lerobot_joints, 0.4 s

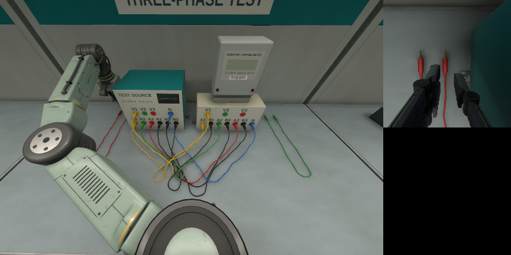R joints -63 98 76 57 -91 -94 6, 808 365 97, 21 -1 -98, -2 -100 0, 19. Torso joints 596. Base. Head 0 46. Camera 237 0 487, 70 0 -72, 0 -100 0
{"j1.pos": -63.4, "j2.pos": 98.5, "j3.pos": 76.0, "j4.pos": 57.5, "j5.pos": -91.1, "j6.pos": -94.3, "j7.pos": 6.0, "grip.pos": 16, "t1.pos": 596.4, "forward.pos": 0.0, "left.pos": 0.0, "turn_left.pos": 0.0, "pan.pos": -0.1, "tilt.pos": 45.8}

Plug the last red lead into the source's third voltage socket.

{"j1.pos": -64.3, "j2.pos": 94.9, "j3.pos": 77.2, "j4.pos": 59.8, "j5.pos": -89.0, "j6.pos": -91.5, "j7.pos": 5.5, "grip.pos": 16, "t1.pos": 597.9, "forward.pos": 0.2, "left.pos": 0.0, "turn_left.pos": 0.0, "pan.pos": -0.1, "tilt.pos": 45.8}
